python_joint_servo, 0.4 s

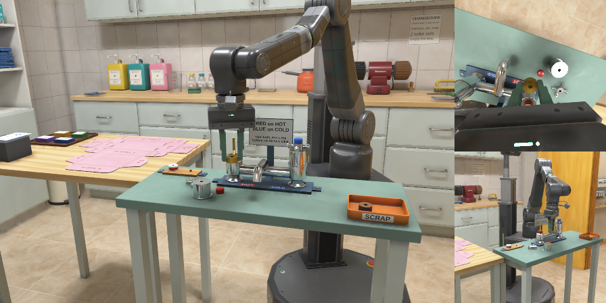R joints 49 37 67 0 76 -47, 379 -462 920, 0 0 -100, -3 -100 0, 29. Torso joints 328. Camera 1239 -562 1175, -96 10 -27, 11 99 -3
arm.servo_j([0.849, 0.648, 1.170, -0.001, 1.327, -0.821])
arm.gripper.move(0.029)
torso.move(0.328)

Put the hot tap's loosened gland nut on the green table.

arm.servo_j([0.804, 0.770, 1.144, 0.002, 1.225, 0.089])
arm.gripper.move(0.019)
